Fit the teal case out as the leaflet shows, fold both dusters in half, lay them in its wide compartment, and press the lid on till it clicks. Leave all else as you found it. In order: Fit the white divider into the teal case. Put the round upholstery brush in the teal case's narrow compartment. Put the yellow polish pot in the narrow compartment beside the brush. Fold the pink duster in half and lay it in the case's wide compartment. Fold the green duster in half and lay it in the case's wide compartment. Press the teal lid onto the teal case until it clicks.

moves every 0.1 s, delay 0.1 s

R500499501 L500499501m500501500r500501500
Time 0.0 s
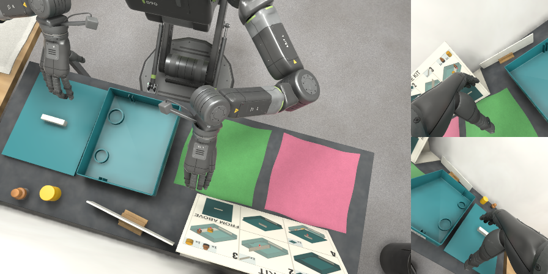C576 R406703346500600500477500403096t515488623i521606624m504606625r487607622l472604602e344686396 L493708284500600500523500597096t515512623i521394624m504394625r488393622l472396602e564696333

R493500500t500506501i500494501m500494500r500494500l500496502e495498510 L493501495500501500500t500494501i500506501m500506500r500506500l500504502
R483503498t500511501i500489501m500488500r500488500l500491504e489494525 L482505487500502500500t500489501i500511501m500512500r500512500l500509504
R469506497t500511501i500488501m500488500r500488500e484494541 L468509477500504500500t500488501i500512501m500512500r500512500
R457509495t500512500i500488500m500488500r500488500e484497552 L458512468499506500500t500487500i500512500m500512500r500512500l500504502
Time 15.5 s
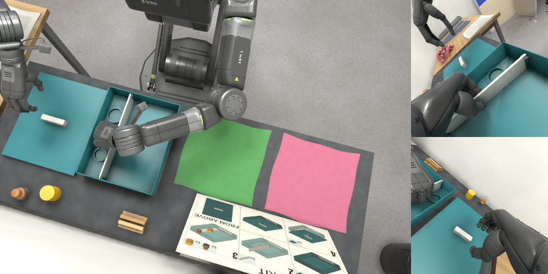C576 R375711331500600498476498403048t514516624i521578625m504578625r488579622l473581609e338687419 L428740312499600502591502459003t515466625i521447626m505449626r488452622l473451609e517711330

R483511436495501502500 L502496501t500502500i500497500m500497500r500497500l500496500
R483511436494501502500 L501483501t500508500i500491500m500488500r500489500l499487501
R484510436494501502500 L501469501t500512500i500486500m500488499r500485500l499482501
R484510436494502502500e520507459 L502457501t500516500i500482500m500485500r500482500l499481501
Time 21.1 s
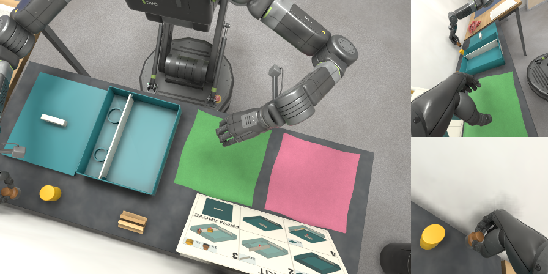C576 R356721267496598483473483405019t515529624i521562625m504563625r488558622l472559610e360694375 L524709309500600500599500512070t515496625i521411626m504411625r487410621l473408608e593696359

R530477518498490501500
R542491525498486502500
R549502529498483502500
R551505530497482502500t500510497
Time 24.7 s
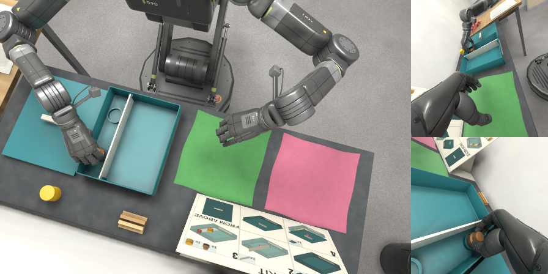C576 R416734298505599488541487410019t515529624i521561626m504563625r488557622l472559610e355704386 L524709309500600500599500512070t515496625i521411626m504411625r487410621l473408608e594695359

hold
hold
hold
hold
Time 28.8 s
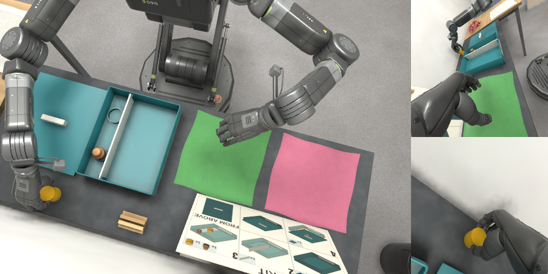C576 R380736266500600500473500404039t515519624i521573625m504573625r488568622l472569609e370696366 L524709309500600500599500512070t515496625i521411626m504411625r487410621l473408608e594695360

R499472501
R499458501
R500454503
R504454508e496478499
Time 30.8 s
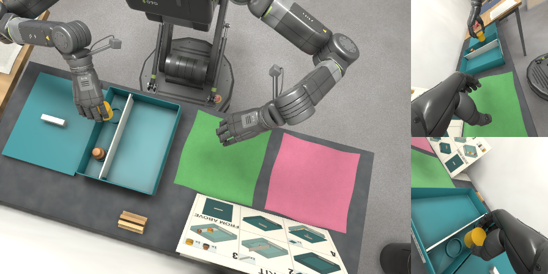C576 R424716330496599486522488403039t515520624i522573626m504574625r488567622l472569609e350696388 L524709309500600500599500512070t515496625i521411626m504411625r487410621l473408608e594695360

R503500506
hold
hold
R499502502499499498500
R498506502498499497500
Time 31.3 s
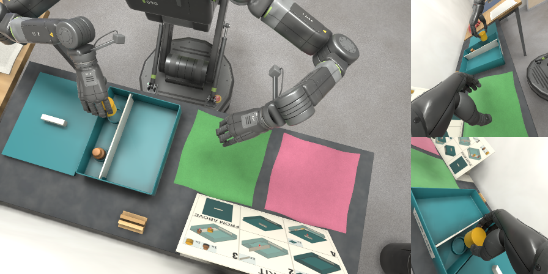C576 R426717332496599486524488404039t515520624i522573626m504574625r488567622l472569609e351696388 L524709309500600500599500512070t515496625i521411626m504411625r487410621l473408608e594695359

R498509502498499497500
R499510501
R499517501
R500524501
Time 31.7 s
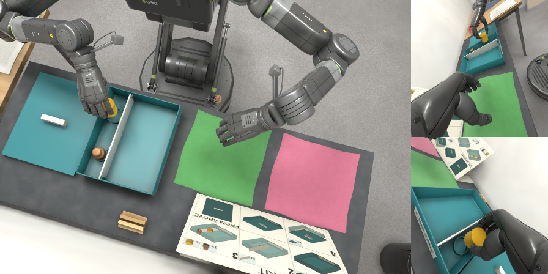C576 R426720332499599484524485404039t515520624i522573626m504574625r488567622l472569609e349699392 L524709309500600500599500512070t515496625i521411626m504411625r487410621l473408608e594695360

R499525501
R499520501
R499512501
R500506501
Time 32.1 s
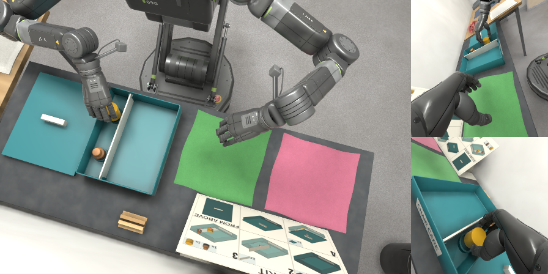C576 R425730332499599484524485404039t515520624i522573626m504574625r488567622l472569609e349703395 L524709309500600500599500512070t515496625i521411626m504411625r487410621l473408608e594695360

R501502504
R501501507501500500500
R500501503506500498500
R498503497512500497500
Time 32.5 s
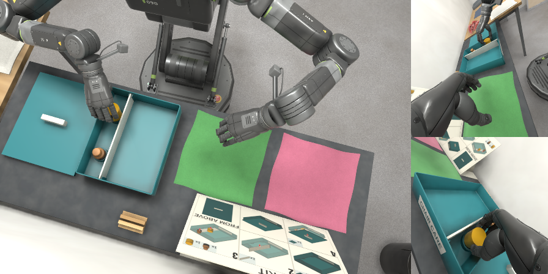C576 R426732333499599485525486404039t515520624i522573626m504574625r488567622l472569609e349705396 L524709309500600500599500512070t515496625i521411626m504411625r487410621l473408608e594695359

R498506495511500497500
R499507497506500498500
hold
hold
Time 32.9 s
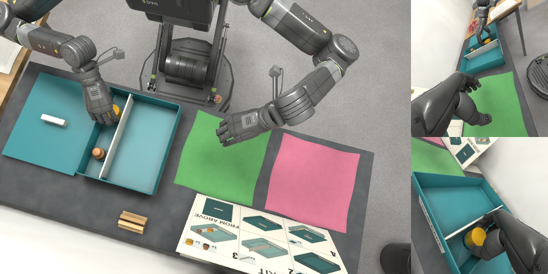C576 R426734332503600498524497403039t514520624i522573626m504574625r488567622l472569609e350704394 L524709309500600500599500512070t515496625i521411626m504411625r487410621l473408608e594695359

R499500501
hold
hold
Rt501507499i499495499m500497499 L490505493500505500500t500504500i500496500m500496500r500496500l500497499
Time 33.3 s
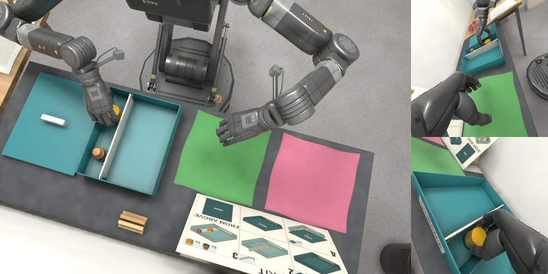C576 R426734332503600498524497403039t514520624i522574626m504574625r488567622l472569609e350704394 L524709309500600500599500512070t515496625i521411626m504411625r487410621l473408608e594695360

R500499501t499500500i500499500m500499500 L480512483500511500500
Rt500499500i500501500m500501500r500501500l500501500 L469519473500517500500l500497499
R499497501t500498500i500502500m500502500r500502500l500502500 L463522468500520500500
R499484501t500498500i500502500m500503500r500503500l500503500 L461524467500521500500
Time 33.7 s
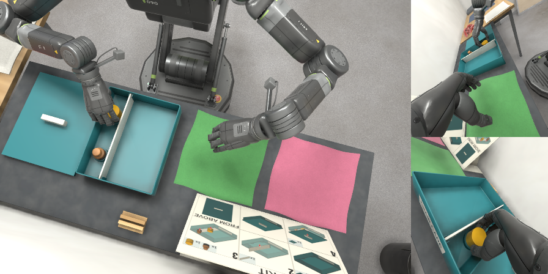C576 R426734332503600498524497403042t514518624i522575626m504575626r488568622l472569609e350704394 L517713302500600500600500499077t515499625i521407626m504407625r487406622l473406607e585700351

R501470501t500497500i500503500m500503500r500504500l500504500e499484490 L463522469500519500500
R508460501500498500500t501493500i500508500m500507500r500512500l500513500 L471518476499512500500
R518462501500494500500t501491500i500509500m500508500r500513500l500515500 L481513484
R537473501500486501500t501493500r500512500l501512500 L491507492
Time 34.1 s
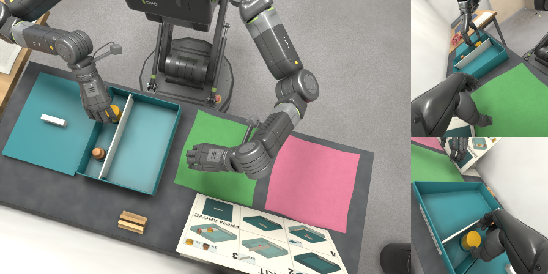C576 R426725332503600498525497403050t514515624i522579626m504579626r488574622l472576609e350699390 L503723290500600501597500474078t515500625i521407626m504407625r487406621l472405607e566705337

R555489500500479501500l501505500
R565499500500476501500t500499500
R566501500500476501500
R566502500500476501500
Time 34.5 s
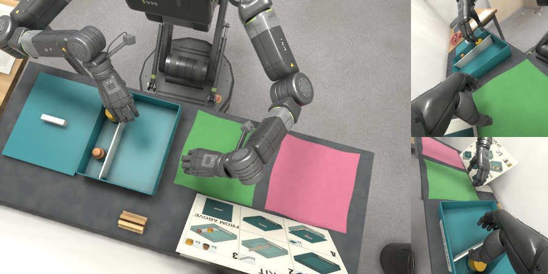C576 R446719332502600499548498412063t515508624i522585626m504585626r487585622l473588609e361698375 L501725288500600500597500474078t515500625i521407626m504407625r487406621l472405607e563705336

R566502500500476500500e546499466
R565502500500476500500
R566502500499475500500
R566502501500475500500
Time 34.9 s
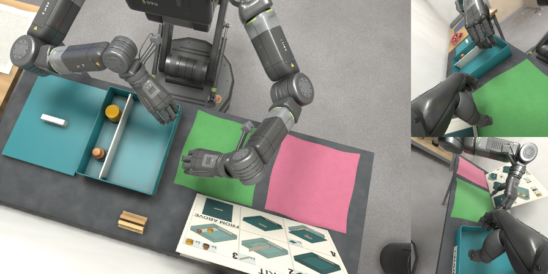C576 R472720331501600500575499433063t515508624i522585626m504585626r487586622l473587610e380698360 L501725287500600500597500474078t515500625i521407626m504407625r487406621l472405607e564705336

R565502500500476500500
R563503500500477500500e554495484
R559504500499479499500e549485487
R545507500499487499500e536480491
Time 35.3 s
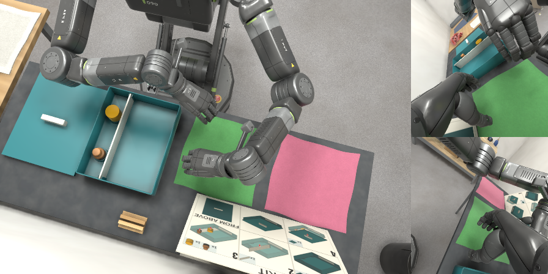C576 R499721331499600501593501462063t515508624i522585626m504585626r488586622l473587610e403696351 L501725287500600500597500474078t515500625i521407626m504407625r487406621l472405607e564705336

R530508500e523482495
R515506500e511491498
R504501500500500499500
hold
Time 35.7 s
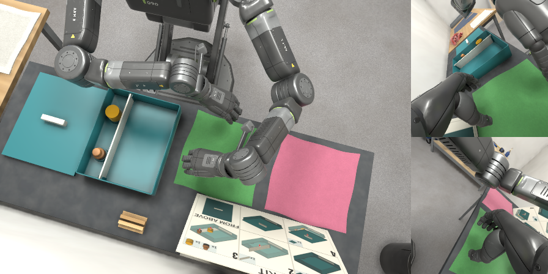C576 R514724331500600500596500474063t515508624i522586626m504586626r488586622l473587610e414689349 L501725288500600500597500474078t515500625i521407626m504407625r487406621l472405607e564705336

R499499501
hold
B500502500
R499499501 B501508499
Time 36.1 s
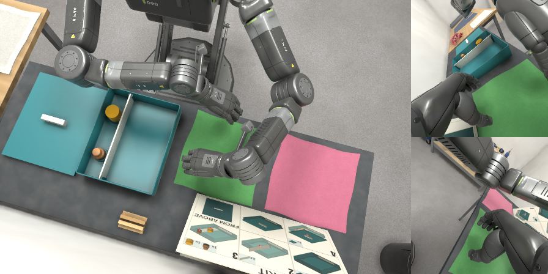C576 R514725331500600500597500474063t515508624i522586626m504586626r488586622l473587610e414690349 L501725288500600500597500474078t515500625i521407626m504407625r487406621l472405607e564705336

B502516499
B502524498
B503533498
B504540497
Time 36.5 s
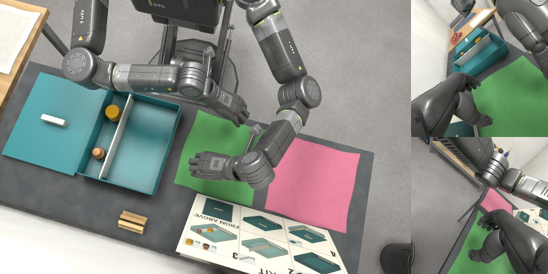C576 R520725328500600500596500473063t515508624i522586626m504586626r488586622l473587610e420690347 L507725285500600500596500474078t515500625i521407626m504407625r487406621l472405607e569705333

B504545497
B504550497
B505555497
B506558496
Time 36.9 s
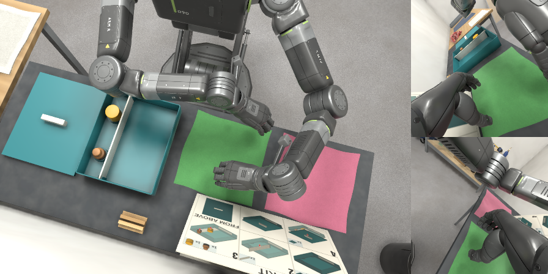C576 R539725321500600500596500472063t515508624i522586626m504586626r488586622l473587610e438690341 L526725278500600500596500473078t515500625i521407626m504407625r487406621l472405607e587705326

B506559496
B505559496
B505559496
B505557496
